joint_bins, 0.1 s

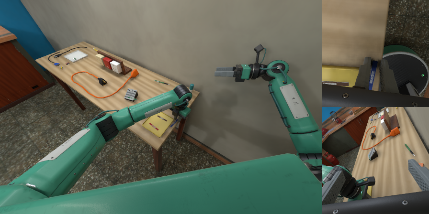R joints 12 54 8 106 -67 64 -27, 578 -370 275, 51 82 -25, 74 -57 -36, 110. L joints 57 -8 -76 76 -126 98 26, 505 -177 12, -1 1 -100, -77 -63 0, 16. Torso joints 636. Camera 129 -15 621, 62 -10 -78, -16 -99 0

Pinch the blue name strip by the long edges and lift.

128 128 128 128 128 128 128 255 128 128 128 128 128 128 128 30 128
